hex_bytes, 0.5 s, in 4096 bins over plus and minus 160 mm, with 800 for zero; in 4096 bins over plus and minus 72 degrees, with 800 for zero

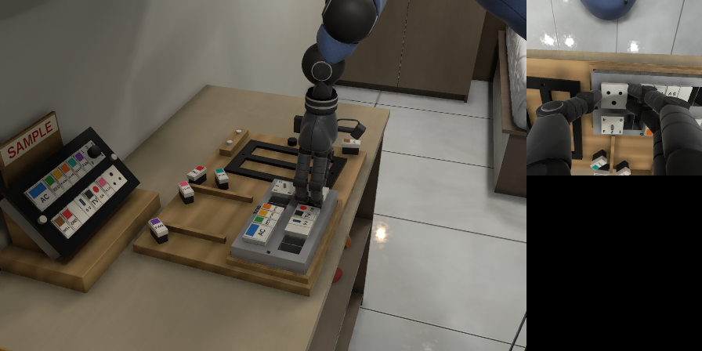R 101 611 910, -1 100 -1, -36 -1 -93, 40, tips 0 -32 176, 15 31 178, -15 31 178. Base. Camera 697, -1 54 84, 100 1 0

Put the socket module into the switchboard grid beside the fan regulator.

7FF7F67F6800800800B2A80079A80F80085080980084A808800800800
